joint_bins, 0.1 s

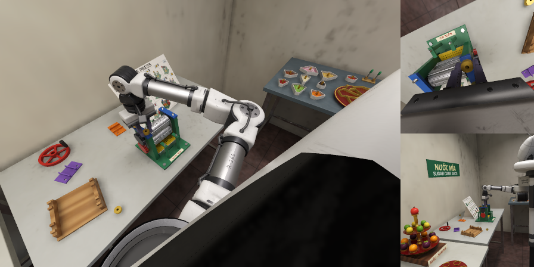R joints 66 91 -80 109 95 -99 -147, 701 -97 206, 0 0 -100, -18 98 0, 26. Torso joints 676. Base. Head -34 49. Camera 235 -44 665, 55 -37 -75, -56 -83 0

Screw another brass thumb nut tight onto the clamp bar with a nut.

128 129 126 128 129 130 168 0 129 128 128 128 128 128
